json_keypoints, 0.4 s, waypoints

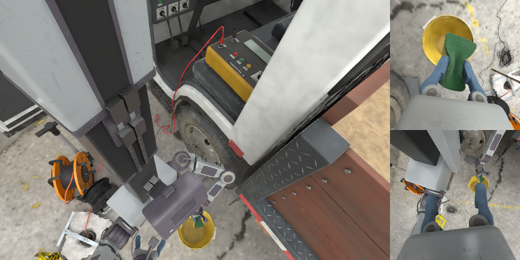R 185 -135 1150, -32 55 -77, 86 51 0, 72. L 282 113 523, 33 -24 -91, -50 -86 4, 21. Base. Camera 252 -93 1988, -22 43 -88, 79 60 9
{"right": {"points": [223.7, -201.4, 1242.2, 145.3, -158.3, 1150.0, 224.7, -111.8, 1150.1]}, "left": {"points": [241.8, 141.7, 632.6, 271.5, 95.2, 524.0, 292.0, 130.7, 522.2]}, "base": [0.0, 0.0, 0.000]}

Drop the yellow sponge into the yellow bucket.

{"right": {"points": [223.7, -201.5, 1242.0, 145.2, -158.3, 1149.9, 224.6, -111.8, 1150.0]}, "left": {"points": [210.7, 141.8, 518.8, 250.4, 102.5, 411.0, 266.3, 135.7, 411.0]}, "base": [-0.2, 0.2, 0.000]}
